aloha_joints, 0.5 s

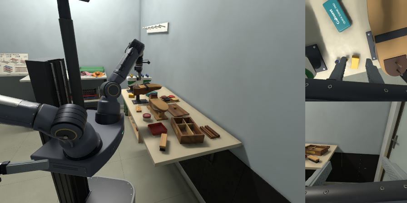R joints -17 -61 -77 107 19 75 68, 174 -479 1092, 91 42 -7, 42 -89 16, 110. L joints 39 27 -67 69 32 78 -94, 147 702 1017, 6 1 -100, 11 -99 -1, 42. Torso joints 503. Base. Camera 418 -653 1358, -10 92 -38, 99 12 5
[0.676, 0.479, -1.168, 1.208, 0.565, 1.368, -1.639, 0.38, -0.295, -1.058, -1.347, 1.875, 0.326, 1.302, 1.182, 1.00, 0.503, 0.000, 0.000, 0.000]

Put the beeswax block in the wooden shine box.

[0.853, 0.563, -1.120, 1.348, 0.631, 1.202, -1.883, 0.38, -0.294, -1.058, -1.347, 1.876, 0.327, 1.300, 1.182, 1.00, 0.503, 0.000, 0.000, 0.000]
